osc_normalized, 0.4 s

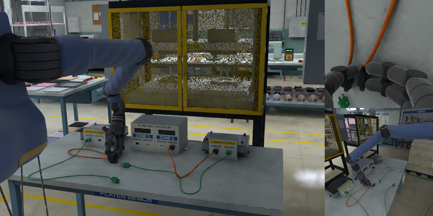R 753 -135 7, -44 -7 -90, 89 -13 -43, 16, tips 0 -51 177, 15 -12 158, -15 -12 158. Base. Camera -834 -929 700, 92 30 -24, 31 -95 -3

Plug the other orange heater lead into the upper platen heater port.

[0.000, 0.000, 0.000, 0.000, 0.000, 0.000, 0.84, 0.000, 0.025, -0.004, 0.000, 0.000, 0.000, 0.000, 0.000, 0.000, 0.000, 0.000, 0.000]
